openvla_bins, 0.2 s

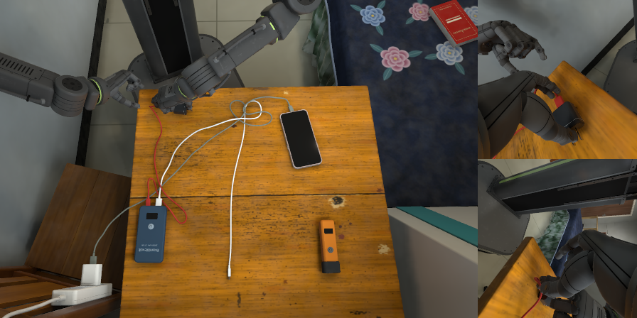R -267 -170 948, 59 32 74, 10 -94 33, 29, tips 13 10 105, 13 68 105, 5 37 62, -8 34 55, -18 33 50. L -175 -148 981, 2 34 94, 99 10 -6, 64, tips 13 -1 104, 20 -78 106, 5 -78 105, -8 -34 56, -18 -33 50. Base. Camera 1551, 0 -34 -94

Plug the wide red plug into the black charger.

128 128 128 128 128 128 93 128 128 128 128 128 128 128 128 128 128 128 128 128 128 128 129 128 129 128 128 128 205 128 128 128 128 128 128 128 128 128 128 128 128 128 128 128 128 128 128
